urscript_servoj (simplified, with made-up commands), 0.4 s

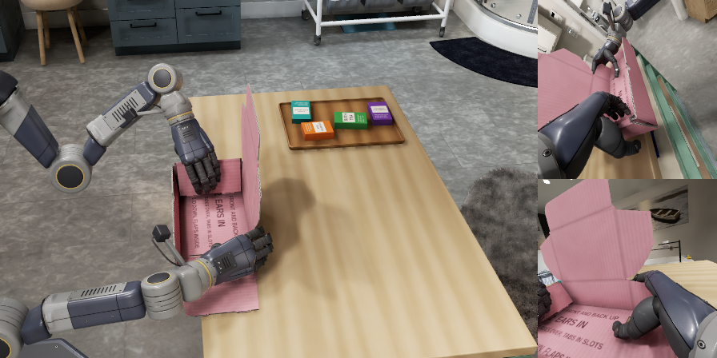R joints 23 21 -19 79 75 -45 -19, 613 -98 890, 29 81 -51, 90 -6 43, 64, tips 17 9 123, 21 87 125, 3 89 125, -12 89 122, -27 79 111. L joints -11 39 18 88 27 -107 -73, 531 111 892, 19 2 -98, -23 97 -3, 53, tips 16 -13 125, 21 -79 125, 4 -85 125, -12 -85 122, -27 -82 110. Torso joints 533. Base. Camera 524 -1053 1783, 12 79 -61, 99 -14 1
right: servoj([0.3973, 0.3727, -0.3374, 1.3803, 1.3117, -0.7896, -0.3283])
right: rq_move(85)
right: set_thumb([0.017, 0.009, 0.123])
right: set_index([0.021, 0.087, 0.125])
right: set_middle([0.003, 0.089, 0.125])
right: set_ring([-0.012, 0.089, 0.122])
right: set_little([-0.027, 0.079, 0.111])
left: servoj([-0.1834, 0.6827, 0.3082, 1.5296, 0.4669, -1.8730, -1.2748])
left: rq_move(113)
left: set_thumb([0.016, -0.013, 0.125])
left: set_index([0.021, -0.079, 0.125])
left: set_middle([0.004, -0.085, 0.125])
left: set_ring([-0.012, -0.085, 0.122])
left: set_little([-0.027, -0.082, 0.110])
set_torso([0.533])
set_base([0.000, 0.000, 0.0000])

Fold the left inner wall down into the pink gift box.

right: servoj([0.3879, 0.3647, -0.3393, 1.3559, 1.3306, -0.7764, -0.3668])
right: rq_move(78)
right: set_thumb([0.008, 0.005, 0.122])
right: set_index([0.020, 0.084, 0.126])
left: servoj([-0.1482, 0.7533, 0.2791, 1.3830, 0.4916, -1.8829, -1.3933])
left: rq_move(126)
left: set_thumb([0.015, -0.020, 0.125])
left: set_index([0.021, -0.080, 0.125])
left: set_ring([-0.013, -0.085, 0.122])
left: set_little([-0.027, -0.078, 0.110])
